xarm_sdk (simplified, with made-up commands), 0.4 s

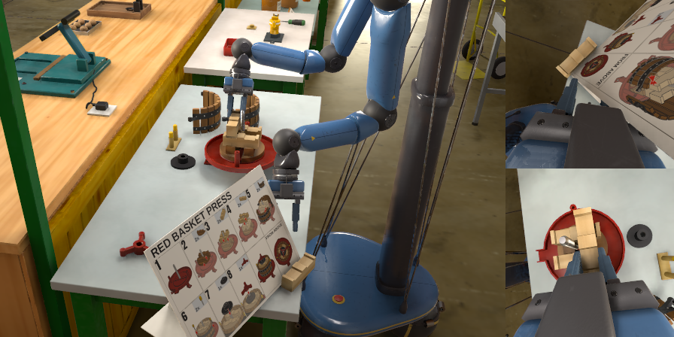R 503 31 939, -1 55 -83, 100 1 0, 32. L 286 511 865, -8 54 -84, 99 14 0, 45. Base. Camera 225 1673 1761, 11 -84 -53, -99 -15 3
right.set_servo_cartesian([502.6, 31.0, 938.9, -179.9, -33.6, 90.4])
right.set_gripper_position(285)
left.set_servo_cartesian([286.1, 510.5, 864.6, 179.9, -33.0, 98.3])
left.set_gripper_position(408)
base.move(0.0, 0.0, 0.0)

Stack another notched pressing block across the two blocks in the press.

right.set_servo_cartesian([501.8, 31.3, 925.8, -179.9, -33.6, 90.5])
right.set_gripper_position(0)
left.set_servo_cartesian([286.0, 510.5, 864.6, 179.9, -33.0, 98.3])
base.move(0.0, -0.1, 0.0)
